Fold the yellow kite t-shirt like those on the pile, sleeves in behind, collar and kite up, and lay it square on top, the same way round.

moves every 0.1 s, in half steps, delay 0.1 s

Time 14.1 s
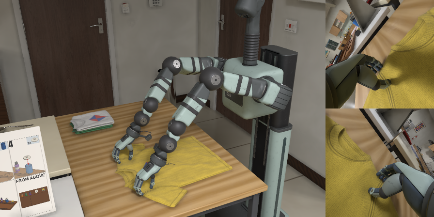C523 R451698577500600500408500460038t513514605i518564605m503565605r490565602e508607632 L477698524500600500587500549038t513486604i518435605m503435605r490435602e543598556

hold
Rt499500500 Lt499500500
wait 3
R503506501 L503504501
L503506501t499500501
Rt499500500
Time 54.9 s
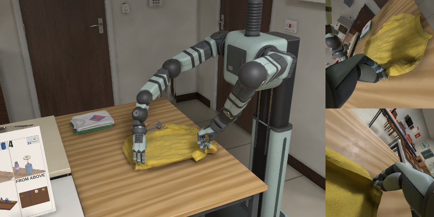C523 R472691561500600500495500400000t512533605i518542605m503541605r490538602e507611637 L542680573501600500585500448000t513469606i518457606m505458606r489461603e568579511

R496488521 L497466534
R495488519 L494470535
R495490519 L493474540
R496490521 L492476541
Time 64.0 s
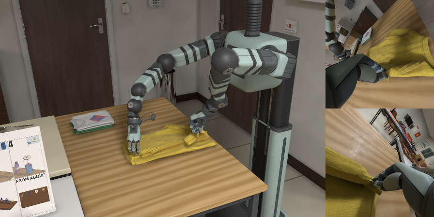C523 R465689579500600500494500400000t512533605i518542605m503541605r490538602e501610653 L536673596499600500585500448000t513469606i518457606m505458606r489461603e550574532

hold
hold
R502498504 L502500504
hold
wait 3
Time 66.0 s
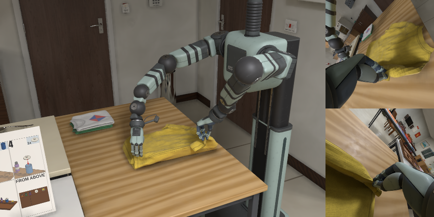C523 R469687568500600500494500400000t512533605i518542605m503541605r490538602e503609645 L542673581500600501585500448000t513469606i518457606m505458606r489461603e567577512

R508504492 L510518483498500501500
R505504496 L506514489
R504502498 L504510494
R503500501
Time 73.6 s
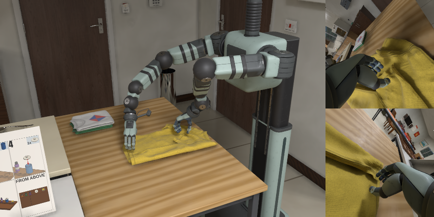C523 R459690596500600499493499400030t513518604i518561605m503560605r489560602e499610666 L522688626500600500586500448030t513482604i518439605m503440605r490439603e537591563

R511450536502508499500t499500500i500501500m501500500 L510456458t500499500i500501500m500501500
R518458547500510500500t500506500i500497500m500498500 L506462443t500495499i500502500m500502500
R526472554500510500500t500497501i500501500m500501500 L498472431500502500500t500503500i500500501m500500501
R535482555500510500500e511498570 L491482425
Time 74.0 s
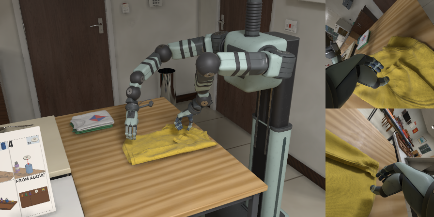C523 R462682604500600501487501401024t513522604i518559605m503559605r490560602e498604677 L523680617500600500586500448024t513478604i518441605m503441605r490439603e539583554

R539484555500510500500m500501500e515500570 L486486423500504500500m500499500
R544488555500510500500e522500571 L483488425500504500500t500502501
R547490554499510498500 L479490426500504500500
R552492554501508497500 L473490429500504500500e535488439
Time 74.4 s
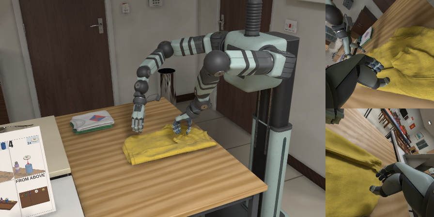C523 R469679616499600500480500402027t513520605i518560605m503560605r490560602e502603693 L519678601500600500584500446028t513481604i518441606m503440605r490439603e545578540

R555494550502508499500 L467492434500506500500e529494452
R561496545500508500500 L458494444500506500500e523496464
R568496536500508500500 L452496455500506500500
R573500527500506500500 L444500467499506498500
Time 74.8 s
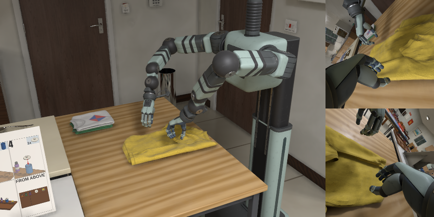C523 R481678626500600501474501403028t513520605i518560605m503560605r490560602e508602707 L511677589500600500582500443028t513481605i518441606m503440605r490439603e551576530

R577500517500506500500 L439500476500508500500
R579502507499506498500 L438502483500508500500
R578502499 L440502487500508500500
R577502491500504500500 L440504493500508500500
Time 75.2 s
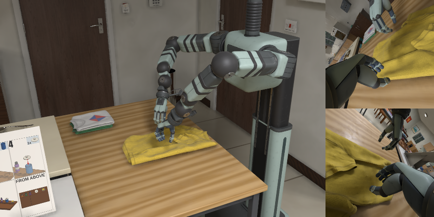C523 R496678629500600500470500405028t513520605i518560605m503560605r490560602e513601714 L498677585500600500579500438028t513481605i518441606m503440605r490439603e550577531

R576504484500504500500 L441504500500510500500
R576504480 L441506506501510502500
R576506478500502500500e494526481 L441508510501508502500
R567506478 L446508512500508500500
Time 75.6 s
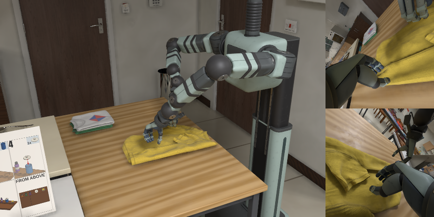C523 R512679625500600500468500405028t513520605i518560605m503560605r490560602e514604714 L485679585500600500574500433028t513481605i518441606m503440605r490439603e546581536

R556506478 L456504515500506500500
R540504482 L471504513500504500500
R529502485 L480502509501504502500
R517500493
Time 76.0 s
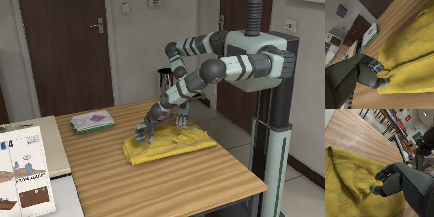C523 R522680622500600500468500405028t513520605i518560605m503560605r490560602e512608710 L476680588501600500571499430028t513481605i518441606m503440605r490439603e542586543

L498498501
L502498499
hold
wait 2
R499500498
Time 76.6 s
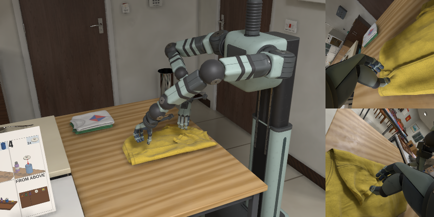C523 R523680621500600500468500405028t513520605i518560605m503560605r490560602e512609709 L475680588500600500571500429028t513481605i518441606m503440605r490439603e542587545

hold
R501500497
hold
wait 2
B500497500
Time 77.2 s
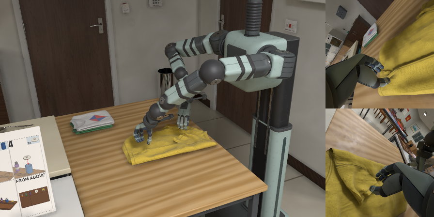C523 R522680621500600500468500405028t513520605i518560605m503560605r490560602e512609709 L475680588500600500571500429028t513481605i518441606m503440605r490439603e542587545

B501487500
B502473500
B503460500
L497500512497500499500 B504451500
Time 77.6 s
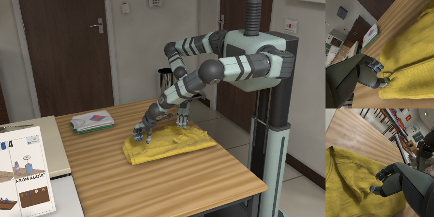C523 R521680624500600501468501405028t513520605i518560605m503560605r490560602e509609714 L474680591500600501571501429028t513481605i518441606m503440605r490439603e539587549

B505447499
L502498499 B505445499
B504450500
L505498496 B503459500
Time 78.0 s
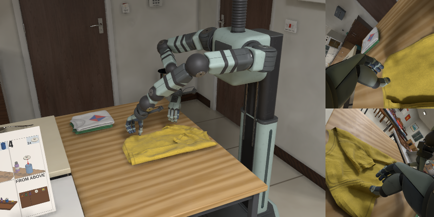C523 R510680645500600500467500405028t513520605i518560605m503560605r490560602e500609733 L463680613500600500570500429028t513481605i518441606m503440605r490439603e529587569

B502471500
B501484500
hold
hold
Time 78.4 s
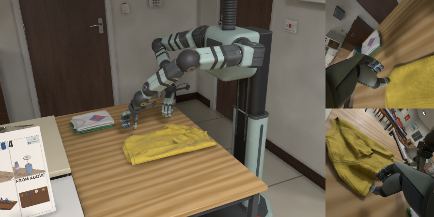C523 R504680657500600500468500405028t513520605i518560605m503560605r490560602e493609744 L457680625500600499571499429028t513481605i518441606m503440605r490439603e524587580

hold
hold
hold
hold
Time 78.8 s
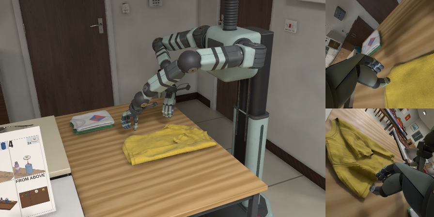C523 R505680655500600501468500405028t513520605i518560605m503560605r490560602e494609744 L458680623500600500571500429028t513481605i518441606m503440605r490439603e524587580

hold
hold
L504500498
R504506498 L504504500500502500500
